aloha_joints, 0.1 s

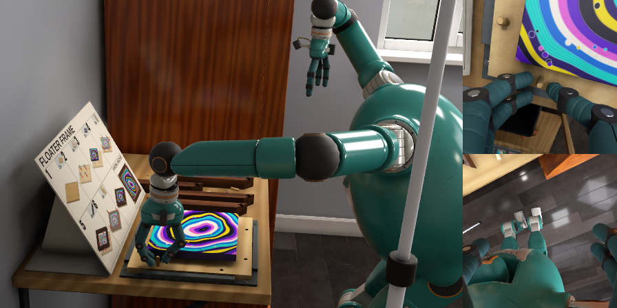R joints 146 83 -69 129 -42 101 5, 281 -177 283, 0 0 -100, -17 -99 0, 113, tips 0 -65 145, 12 64 147, -12 65 146. L joints 103 97 -89 82 -74 74 -150, 518 518 45, 8 -2 -100, -92 -40 -6, 14, tips 0 16 145, 12 -15 147, -12 -15 146. Torso joints 401. Base. Camera 123 1587 736, 21 -91 -36, -97 -24 5
[1.804, 1.686, -1.551, 1.425, -1.295, 1.299, -2.624, 0.11, 0.000, 0.016, 0.145, 0.012, -0.015, 0.147, -0.012, -0.015, 0.146, 2.556, 1.450, -1.208, 2.256, -0.726, 1.765, 0.089, 0.89, 0.000, -0.065, 0.145, 0.012, 0.064, 0.147, -0.012, 0.065, 0.146, 0.401, 0.000, 0.000, 0.000]

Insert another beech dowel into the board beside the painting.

[1.815, 1.732, -1.538, 1.499, -1.337, 1.272, -2.588, 0.11, 0.000, 0.016, 0.145, 0.012, -0.015, 0.147, -0.012, -0.014, 0.146, 2.556, 1.450, -1.208, 2.257, -0.725, 1.765, 0.090, 0.89, 0.000, -0.065, 0.145, 0.012, 0.064, 0.147, -0.012, 0.065, 0.146, 0.401, 0.000, 0.000, 0.000]
